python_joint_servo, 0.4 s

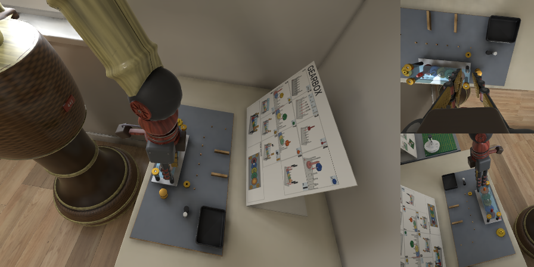R joints 21 30 35 82 0 32 -24, 587 -207 120, 0 0 -100, 5 -100 0, 28. Torso joints 351. Base. Camera 661 -419 606, 0 57 -82, 99 8 6
arm.servo_j([0.359, 0.530, 0.616, 1.438, 0.003, 0.551, -0.414])
arm.gripper.move(0.028)
torso.move(0.351)
base.move(0.000, 0.000, 0.000)

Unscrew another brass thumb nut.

arm.servo_j([0.377, 0.457, 0.658, 1.532, -0.006, 0.496, -0.564])
